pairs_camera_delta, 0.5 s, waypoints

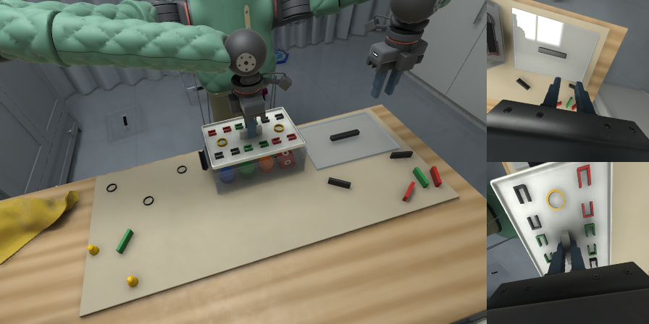R 19 -81 684, 7 66 74, 27 70 -65, 11. L 352 -180 669, 7 67 74, 96 -25 13, 28. Camera 587, -8 -66 -74

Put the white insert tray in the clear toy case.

R: position x=+1 y=+3 z=+3 grip=-4 | L: position x=+0 y=+0 z=+0 rotation rx=+0.0 ry=+0.1 rz=-0.1
